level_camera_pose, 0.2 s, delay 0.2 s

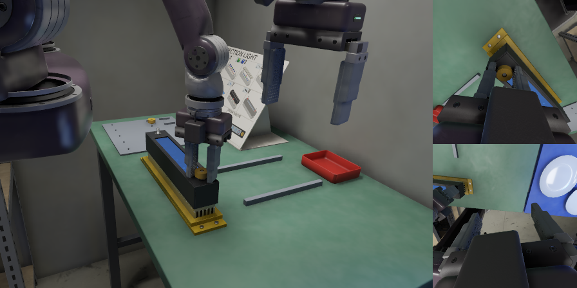R 119 114 419, 0 100 1, 71 1 -71, 94. L -13 304 574, 0 100 0, -91 0 41, 33. Base. Camera 405, 2 39 92, 100 -5 0
R530528355500600501571501429094 L497576394500600500409500541033 B500500500

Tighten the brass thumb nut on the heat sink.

R530528355500600500571501429094 L497576393500600500412500453033
